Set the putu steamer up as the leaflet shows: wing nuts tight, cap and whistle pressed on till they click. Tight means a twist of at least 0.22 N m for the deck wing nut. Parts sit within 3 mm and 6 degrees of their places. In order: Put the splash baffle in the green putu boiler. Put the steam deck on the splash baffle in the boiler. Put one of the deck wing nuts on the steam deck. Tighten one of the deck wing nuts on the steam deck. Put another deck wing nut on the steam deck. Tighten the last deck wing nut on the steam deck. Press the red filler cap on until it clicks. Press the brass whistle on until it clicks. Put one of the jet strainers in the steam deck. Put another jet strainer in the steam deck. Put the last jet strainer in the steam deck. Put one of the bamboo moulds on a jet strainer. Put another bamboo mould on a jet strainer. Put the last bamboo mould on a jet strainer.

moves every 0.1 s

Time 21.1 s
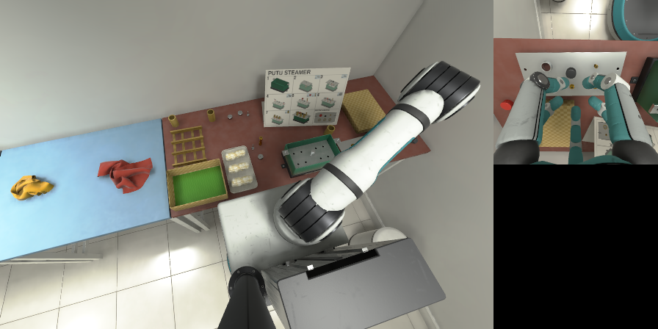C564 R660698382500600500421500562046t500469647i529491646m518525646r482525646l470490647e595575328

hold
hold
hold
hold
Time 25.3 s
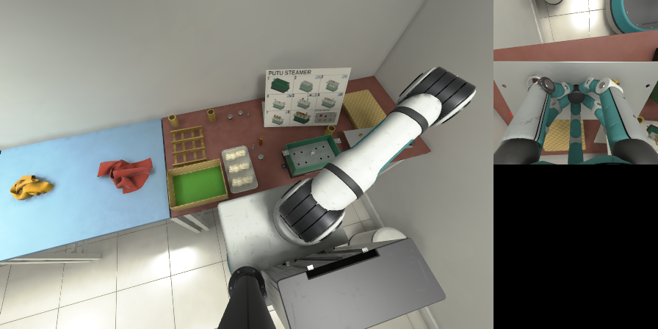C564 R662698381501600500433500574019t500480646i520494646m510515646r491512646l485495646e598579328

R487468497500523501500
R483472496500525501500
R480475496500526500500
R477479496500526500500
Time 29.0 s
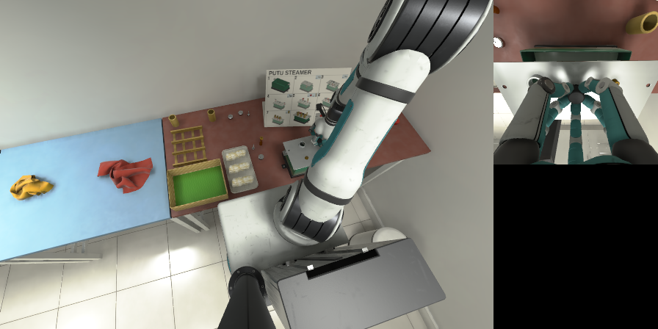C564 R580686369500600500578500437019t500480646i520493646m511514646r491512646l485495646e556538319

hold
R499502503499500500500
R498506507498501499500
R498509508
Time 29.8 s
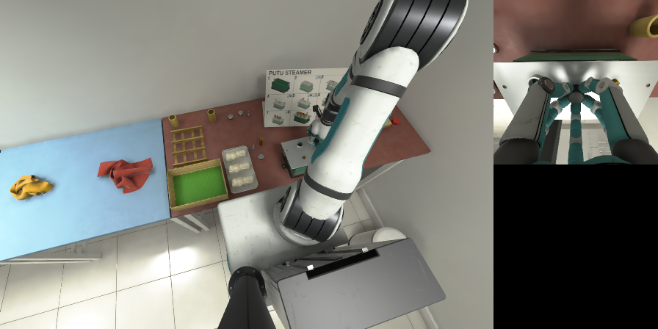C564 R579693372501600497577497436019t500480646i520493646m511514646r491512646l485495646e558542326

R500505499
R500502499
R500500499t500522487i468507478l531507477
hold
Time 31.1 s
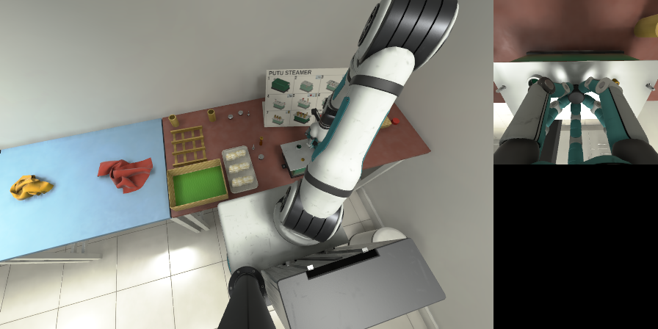C564 R579698372501600498577497436019t500480646i520493646m511514646r491512646l484495646e559545329

R500501499t500512494i482503491m490485490r510487490l517504490
Rt500499500i499500500m500499500r500499500l501500500
R500500499i501500500m500501500r500501500l499500500
hold
Rt500500499i500500499m500500499r500500499l500500499
R500500499t500499499i500500499m501500499r500500499l500500499
Rt500495500i504498500m503504500r497504500l496498500
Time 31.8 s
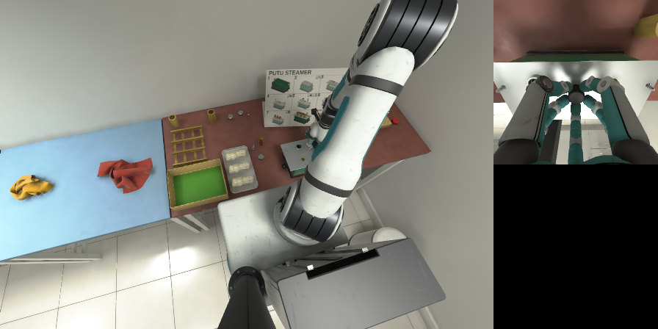C564 R579698372502600497577497436024t500477646i523493646m512516646r490514646l482495646e559545329

Rt500491501i508497501m506508500r493510500l489496500
Rt500493501l489496500
Rt500498500i503499500m503504500l493498500
R500498499t500502500i498501500m499499501r501499501l502500501
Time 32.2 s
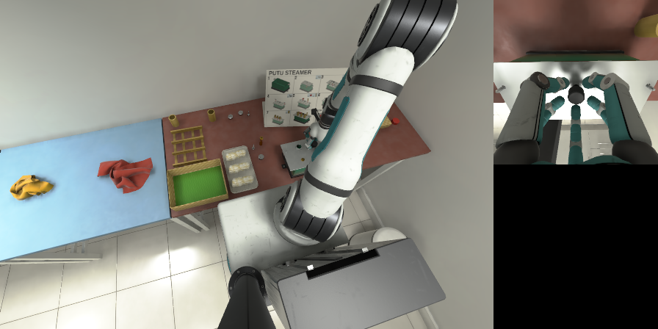C564 R579698372502600497577497436042t500470646i530490647m517523646r483523646l472491646e559545329

R500491499t500505500i495502500m498497500l504501500
R499484499500499500500m497497500l504501500
R495480502500495500500t500501500i498500499m499498499r501498499l502501499
R490480507500489501500t500504498i493502497m495493497r505493497l508503497
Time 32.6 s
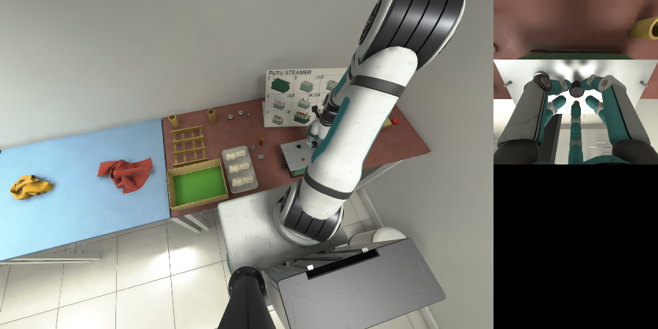C564 R578692373502600497579497439035t500474646i525492647m515521646r485520647l476492647e557542326

R482483515500481501500t500501500i499500500m500499500r500499500l501500500
R474488522500474501500t500502499i497501499m499498499r502498499l502501499
R468492525500469501500t500505498i493502497m496495497r504494497l506502497
R466494525500466501500t500500501i501500501m501502501r498502501l498499501
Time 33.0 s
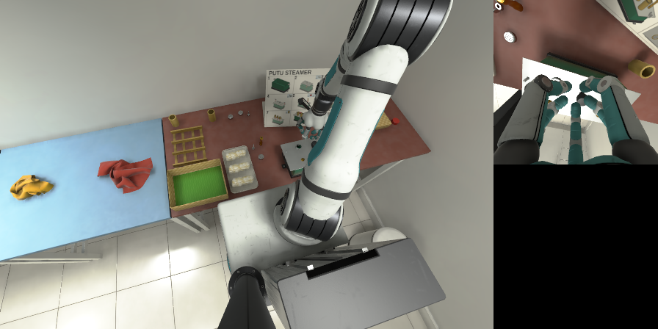C564 R568687381501600498596498471026t500477645i521493645m513517645r488516645l480494645e551541326

R466496522500465501500
R466498519500464501500
R465499516500464501500
R465499514500465501500
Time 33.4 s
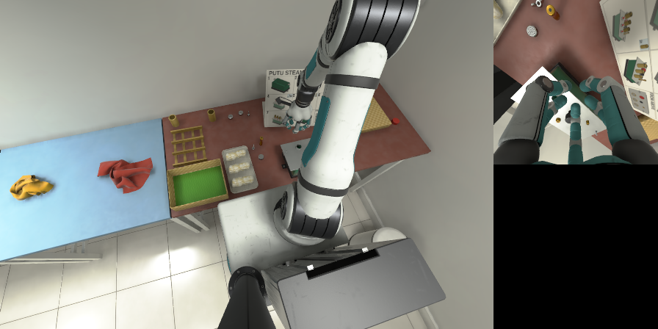C564 R553686390502600498597499524032t500476647i523493646m514519646r486519647l478492646e544542330

R465499513500465502500
R465499511500464502500
R465500510500464501500
R465500509500465501500
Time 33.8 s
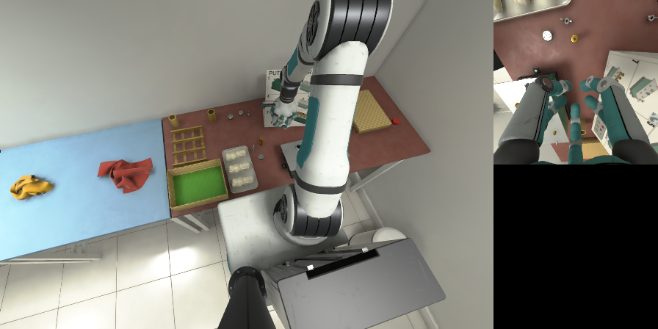C564 R537686396501600498571500571032t500476647i523492646m514520646r485519647l477492646e536544332

R465500509500465501500
R466500510500464501500
R467500512500464501500
R469500514500465501500
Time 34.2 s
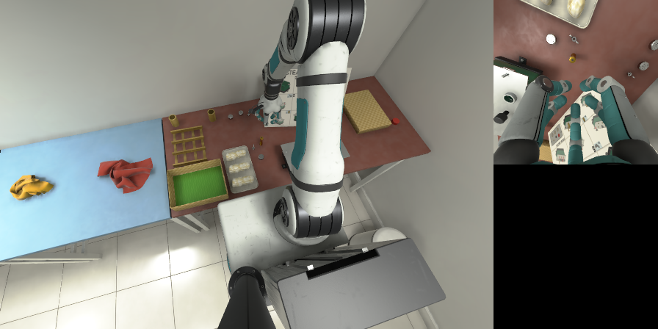C564 R522686400501600498525501597032t500476647i523492646m514520646r485519647l477492646e530547335

R472500516500465501500
R474500519500464501500
R477501523501464501500
R479503527501465501500
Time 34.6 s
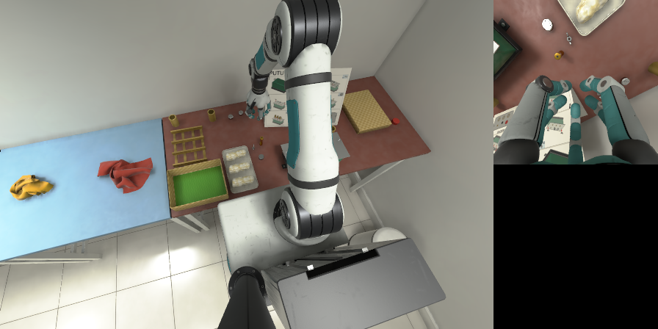C564 R511687409501600499471501596032t500476647i523492646m514520646r485519647l477492646e524552339

R483504532500465501500
R486506537500464501500
R490510541500465501500
R493513542501466501500
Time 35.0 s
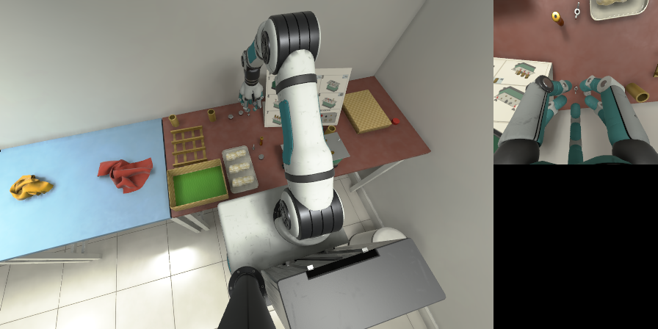C564 R504690425500600499427501568032t500476647i523492646m514520646r485519647l477492646e521563348

R495516540501468501500
R496519535501472500500
R498523528501475500500
R499526520501478500500
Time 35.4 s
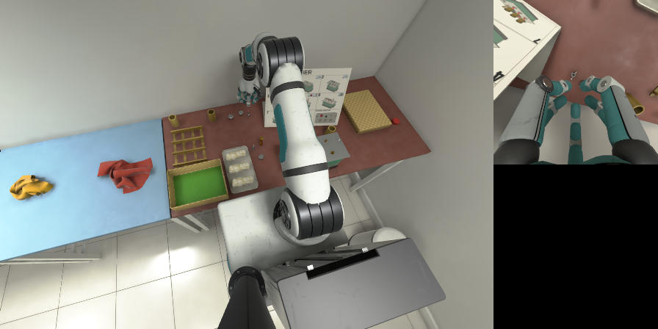C564 R502699440500600499405501531032t500476647i523492646m514520646r485519647l477492646e519581356

R500525511501484501500
R500521505501489501500
R501515501501494500500
R501509500
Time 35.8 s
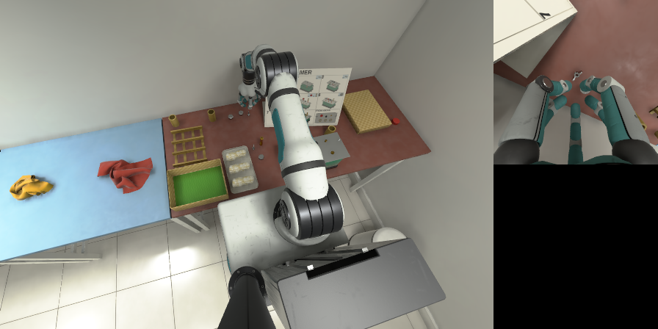C565 R501708444500600499401500513032t500476647i523492646m514520646r485519647l477492646e519591359

R501504499
hold
hold
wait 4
R502499499
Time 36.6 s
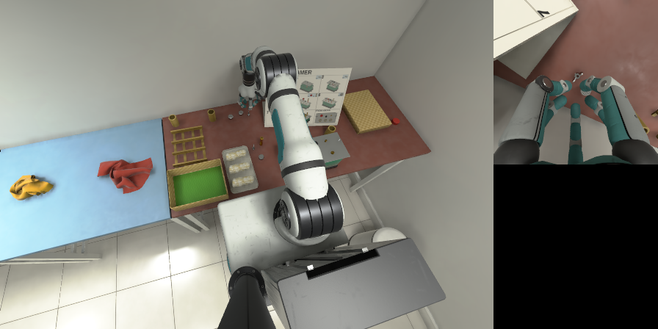C564 R501710444500600500401500513032t500476647i523492646m514520646r485519647l477492646e519592360

hold
hold
hold
R501499498500510500500
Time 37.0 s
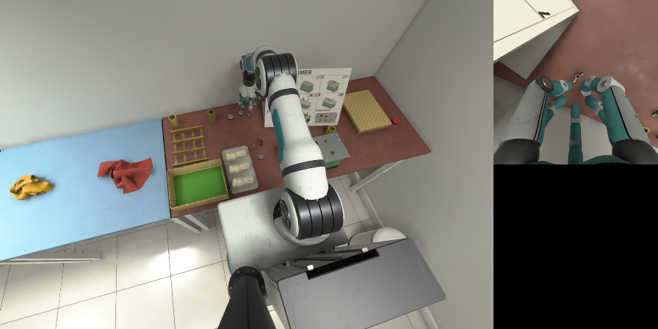C564 R502710444500600500401500514032t500476647i523492646m514520646r485519647l477492646e519591360

R502500498501521500500
R502501498501529500500
R502502498500533501500
R502503497500536501500
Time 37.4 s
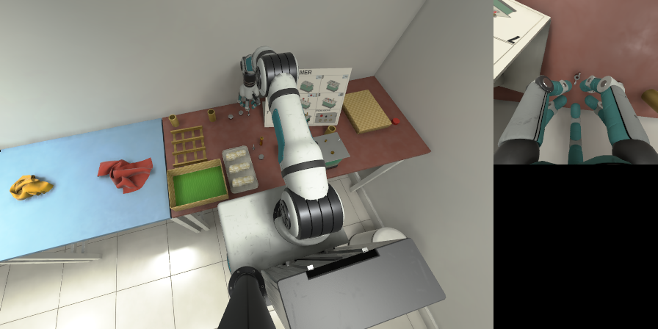C564 R502711443500600500417500556032t500476647i523492646m514520646r485519647l477492646e519591360

R502504497500537500500
R502504497500537500500
R502507497500535500500
R502515498500527500500
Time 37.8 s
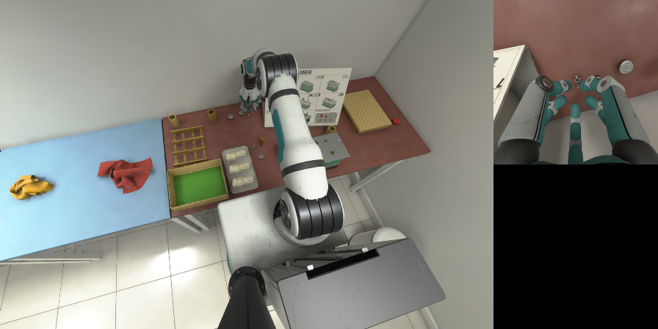C564 R503714442500600500457500590032t500476647i523492646m514520646r485519647l477492646e519592360

R502524499500517501500
R502529499500509501500
R501528499501503500500
R501521499
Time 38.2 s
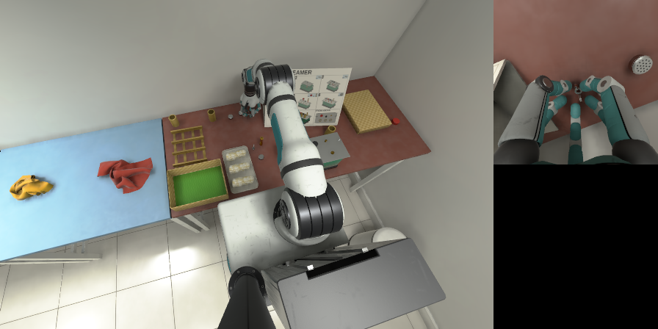C565 R503726442500600500468500595032t500476647i523492646m514520646r485519647l477492646e519601361

R501512499
R501504500
hold
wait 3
Rt500504500i497501500m498498500r502497500l503501500
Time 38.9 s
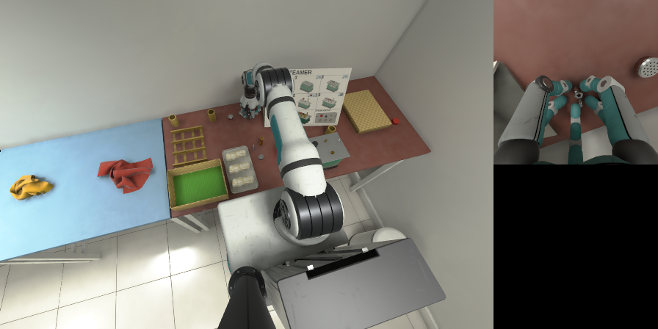C564 R503728442500600500467500595032t500476647i523492646m514520646r485519647l477492646e519604362

R500499499t500507500i494502500m496495500r504495500l506502500
Rt500510500i491503500m495492500r506492500l509503500
Rt500510500i489503500m494491500r507491500l511504500
Rt500505500i495502500m497496500r504496500l505502500
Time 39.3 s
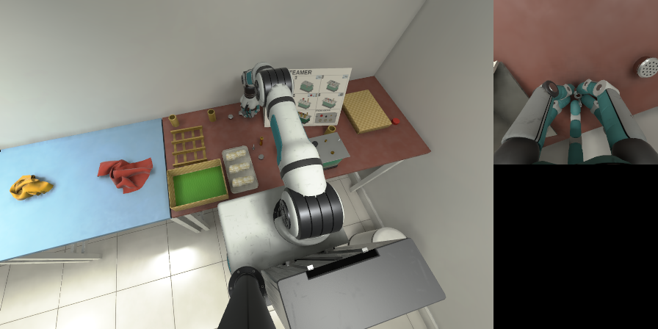C564 R503728442500600501467499594015t500485647i516495647m510514647r490513647l485495647e519604362

Rt500504500i500500499m500500499r504496500l505502500
Rt500504497i495502496m497495496r504496496l503501497
Ri493502496m496494496r504495496l504501497
R501500498
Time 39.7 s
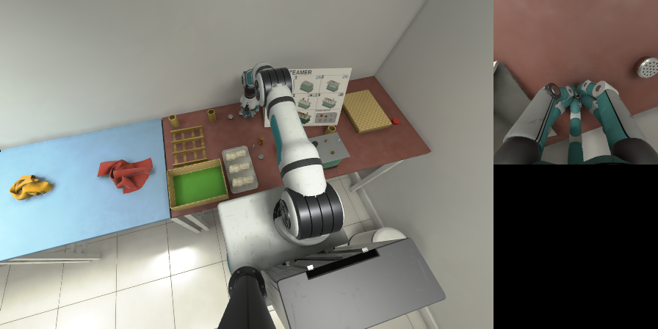C564 R503728442500600501467499594011t500488646i515495646m509513646r492510646l489496646e519604362

hold
hold
hold
R501496500
